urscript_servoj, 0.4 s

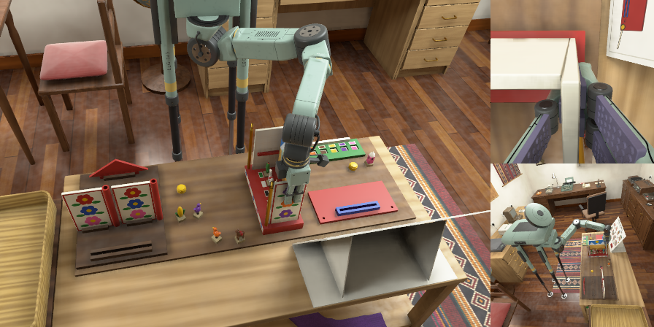R joints -60 108 94 86 75 90 -118, 768 172 892, -1 6 -100, 100 6 0, 7. Torso joints 612. Base. Camera 1439 -100 1782, -66 14 -74, 15 99 5
servoj([-1.0447, 1.8851, 1.6333, 1.4960, 1.3029, 1.5663, -2.0647])
rq_move(239)
set_torso([0.612])
set_base([0.000, 0.000, 0.0000])

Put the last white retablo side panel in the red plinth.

servoj([-1.0373, 1.8771, 1.6457, 1.4944, 1.3099, 1.5633, -2.0672])
rq_move(255)
set_base([0.000, 0.000, -0.0001])
